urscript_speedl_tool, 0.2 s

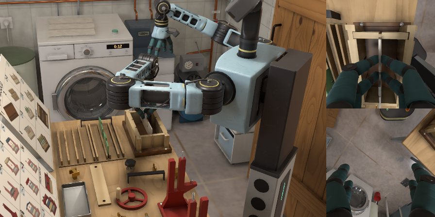R 16 727 1840, 0 100 0, -54 0 -84, 112, tips 19 -66 131, 19 66 131, -19 66 131, -19 -66 131. L -43 864 1531, -4 100 -1, 96 4 27, 0, tips 19 5 131, 19 -8 131, -19 -8 131, -19 6 130. Base. Camera 955, 2 48 88, 100 -4 0

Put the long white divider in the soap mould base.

speedl(in_tool([0.000, 0.000, 0.000, 0.00, 0.00, 0.00]), a=5) # right
rq_move(0) # right
set_thumb([0.000, 0.000, 0.000]) # right
set_index([0.000, 0.000, 0.000]) # right
set_middle([0.000, 0.000, 0.000]) # right
set_ring([0.000, 0.000, 0.000]) # right
speedl(in_tool([0.001, 0.001, 0.022, 0.00, 0.00, 0.00]), a=5) # left
rq_move(255) # left
set_thumb([0.000, 0.000, 0.000]) # left
set_index([0.000, 0.000, 0.000]) # left
set_middle([0.000, 0.000, 0.000]) # left
set_ring([0.000, 0.000, 0.000]) # left
set_base([0.000, 0.000, 0.00])
